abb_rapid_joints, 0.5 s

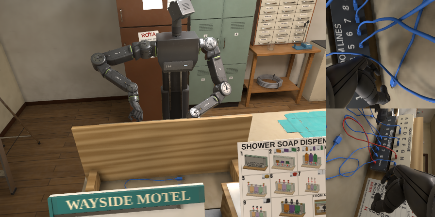R joints 66 80 -100 130 -1 -45 29, 472 -306 185, 56 -47 -69, 64 77 0, 16, tips 14 20 90, 14 60 92, 6 37 62, -8 34 55, -18 33 50. L joints 32 18 -64 82 -21 -67 22, 565 103 40, 39 62 -68, -85 53 1, 16, tips 14 -19 91, 14 -59 92, 5 -36 62, -8 -34 56, -18 -32 50. Torso joints 816. Base. Camera 1642 -184 1019, -84 4 -54, 7 100 -4
T_ROB_R: MoveAbsJ [66.1,79.6,-99.7,129.7,-0.7,-45.1,28.5], vmax, fine, tool0;
T_ROB_R: g_MoveTo 15.8;
T_ROB_R: Set_thumb [14.1,19.7,90.4];
T_ROB_R: Set_index [14.3,59.6,91.9];
T_ROB_R: Set_middle [5.5,36.6,62.4];
T_ROB_R: Set_ring [-8.2,33.6,55.4];
T_ROB_R: Set_little [-18.0,32.6,50.1];
T_ROB_L: MoveAbsJ [31.7,17.6,-64.4,82.4,-20.7,-67.5,21.7], vmax, fine, tool0;
T_ROB_L: g_MoveTo 15.8;
T_ROB_L: Set_thumb [13.9,-19.5,90.6];
T_ROB_L: Set_index [13.9,-59.4,91.6];
T_ROB_L: Set_middle [5.4,-36.5,62.3];
T_ROB_L: Set_ring [-8.1,-33.5,55.7];
T_ROB_L: Set_little [-17.6,-32.4,49.8];
Set_torso [816.1];
Set_base [0.0,0.0,0.0];

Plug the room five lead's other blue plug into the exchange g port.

T_ROB_R: g_MoveTo 15.7;
T_ROB_R: Set_thumb [14.2,19.3,90.9];
T_ROB_R: Set_middle [5.5,36.6,62.5];
T_ROB_R: Set_little [-17.8,33.1,49.7];
T_ROB_L: MoveAbsJ [32.1,17.7,-64.3,81.6,-20.5,-66.1,21.6], vmax, fine, tool0;
T_ROB_L: Set_middle [5.4,-36.3,62.1];
T_ROB_L: Set_little [-17.4,-32.4,49.8];
Set_base [0.0,-0.1,0.0];
